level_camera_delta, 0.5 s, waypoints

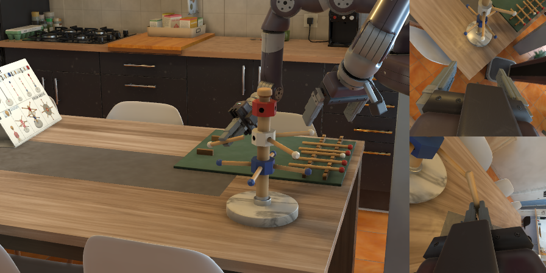R 59 529 1731, -62 52 -59, -57 -81 -12, 11. L 269 346 1311, -22 79 58, 94 0 35, 94. Base. Camera 1445, 0 29 96, 100 1 0

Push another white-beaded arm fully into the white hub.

R460470400498429526489 L500500501500500500500 B500500500
